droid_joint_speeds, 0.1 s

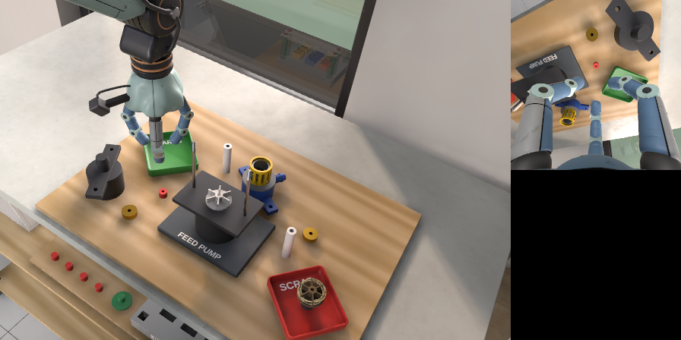R joints 5 16 99 1 54 -38, 467 -42 146, 1 -1 -100, 84 54 0, 42, tips 0 -29 147, 25 15 146, -25 15 146. Torso joints 166. Camera -19 -392 689, 67 24 -71, 41 -91 9

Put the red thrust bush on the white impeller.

[-0.02, 0.31, 0.18, 0.00, -0.49, 0.01, 0.70, 0.000, 0.000, 0.000, 0.000, 0.000, 0.000, 0.000, 0.000, 0.000, 0.000]
